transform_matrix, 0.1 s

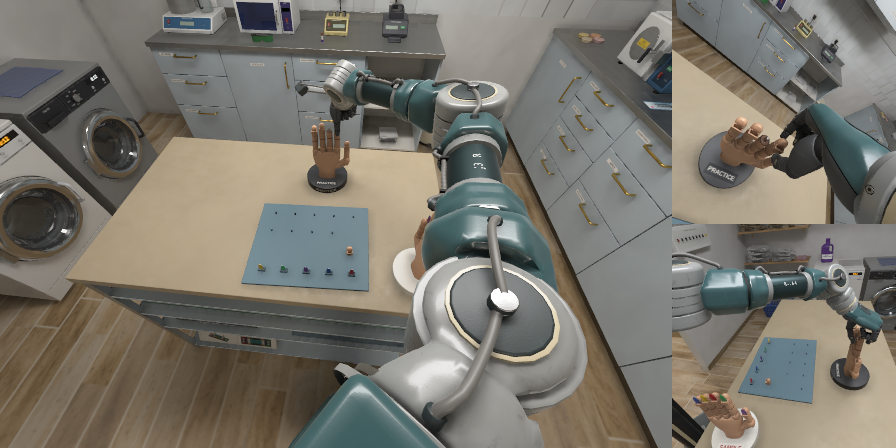R 609 -609 222, 4 -3 -100, 64 -77 4, 15, tips 15 25 124, 15 68 126, 6 44 70, -10 41 63, -21 39 57. Base. Camera 104 -61 713, 41 -44 -80, -73 -68 0
matrix: 0.769 0.638 0.036 0.609 0.639 -0.769 -0.028 -0.609 0.010 0.045 -0.999 0.222; gripper: 0.015; thumb: 0.015 0.025 0.124; index: 0.015 0.068 0.126; middle: 0.006 0.044 0.070; ring: -0.010 0.041 0.063; little: -0.021 0.039 0.057
base: 0.000 0.000 0.000

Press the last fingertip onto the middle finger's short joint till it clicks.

matrix: 0.769 0.638 0.037 0.609 0.639 -0.769 -0.028 -0.610 0.010 0.045 -0.999 0.231; gripper: 0.016; thumb: 0.016 0.025 0.124; index: 0.015 0.068 0.125; middle: 0.006 0.044 0.072; ring: -0.010 0.040 0.065; little: -0.021 0.039 0.059
